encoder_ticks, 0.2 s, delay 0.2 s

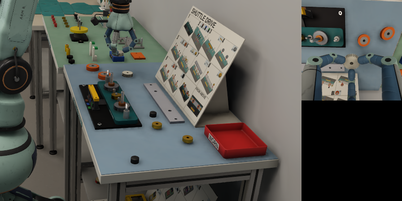R joints -23 -5 109 -4 65 -37, 344 141 116, -1 1 -100, 49 87 1, 32, tips 0 -25 132, 21 12 132, -20 11 132. Torso joints 147. Base. Camera -41 -1401 639, 29 87 -40, 95 -29 8
1786,1997,3291,2002,2785,1632,32,0,-25,132,21,12,132,-20,11,132,147,0,0,2048

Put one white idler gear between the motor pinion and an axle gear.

1942,1915,3380,2028,2775,1462,18,0,-18,128,12,6,127,-11,6,126,147,0,0,2048
